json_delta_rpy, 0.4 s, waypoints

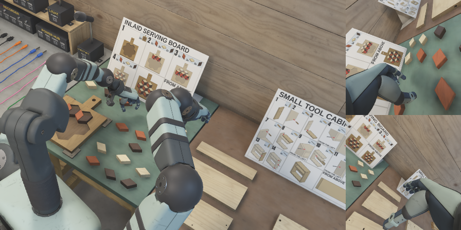R 504 -62 335, 0 0 -100, 100 0 0, 81, tips 13 -10 103, 18 89 104, 3 90 105, -11 90 102. L 597 291 64, 0 -1 -100, -88 47 0, 24, tips 13 -14 104, 13 -65 105, 6 -36 62, -9 -34 55. Base. Camera -114 -440 1145, 55 40 -73, 67 -73 10

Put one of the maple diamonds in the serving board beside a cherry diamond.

{"right": {"position": {"x": -0.3, "y": -0.7, "z": 0.1}, "rotation": {"roll": 0.1, "pitch": 0.0, "yaw": 0.0}}, "left": {"position": {"x": 88.4, "y": -102.1, "z": -1.6}, "rotation": {"roll": -0.1, "pitch": 0.1, "yaw": -4.6}, "thumb": {"thumb_x": 0.1, "thumb_y": 0.4, "thumb_z": 0.0}, "index": {"index_x": 0.1, "index_y": -0.3, "index_z": 0.0}, "middle": {"middle_x": 0.0, "middle_y": 0.1, "middle_z": -0.6}, "ring": {"ring_x": 0.0, "ring_y": 0.0, "ring_z": 0.1}}}
